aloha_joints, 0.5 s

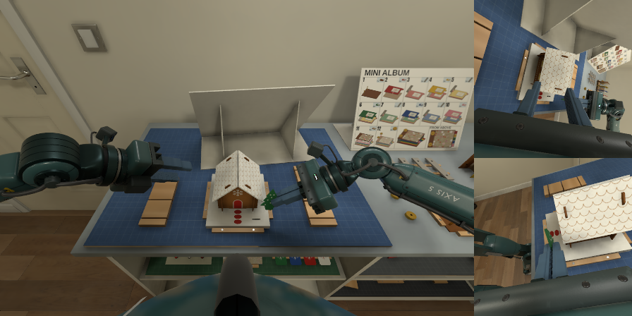R joints 46 59 -59 116 -71 53 -53, 384 -95 110, -1 81 -58, 100 1 -1, 2. L joints 55 70 -59 137 -111 46 79, 407 129 185, 48 -62 -62, 0 -71 71, 41. Torso joints 368. Base. Head 0 43. Camera 112 0 502, 73 0 -68, 0 -100 0
[0.957, 1.227, -1.023, 2.389, -1.929, 0.806, 1.373, 0.38, 0.796, 1.025, -1.024, 2.023, -1.247, 0.927, -0.930, 0.02, 0.368, 0.000, 0.000, 0.000, 0.000, 0.750]

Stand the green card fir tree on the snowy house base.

[0.914, 1.407, -1.001, 2.355, -1.698, 0.684, 1.122, 0.54, 0.762, 0.928, -1.086, 1.986, -1.362, 0.862, -0.913, 0.00, 0.368, 0.000, 0.000, 0.000, 0.002, 0.749]
